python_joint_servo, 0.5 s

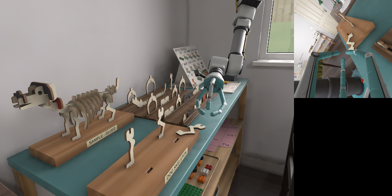R joints -8 82 -64 113 16 29 -173, 294 -206 83, 34 84 -42, -11 -41 -90, 22, tips 0 -18 199, 15 8 200, -15 9 200. Torso joints 517. Base. Camera 471 459 342, 6 -95 -29, -100 -4 -5
arm.servo_j([-0.138, 1.427, -1.109, 1.977, 0.274, 0.509, -3.012])
arm.gripper.move(0.022)
arm.move_thumb(0.000, -0.018, 0.199)
arm.move_index(0.015, 0.008, 0.200)
arm.move_middle(-0.015, 0.009, 0.200)
torso.move(0.517)
base.move(0.000, 0.000, 0.000)

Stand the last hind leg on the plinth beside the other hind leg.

arm.servo_j([-0.702, 1.275, -0.531, 1.997, 0.274, 0.460, -3.044])
arm.move_thumb(0.000, -0.018, 0.200)
arm.move_index(0.016, 0.008, 0.200)
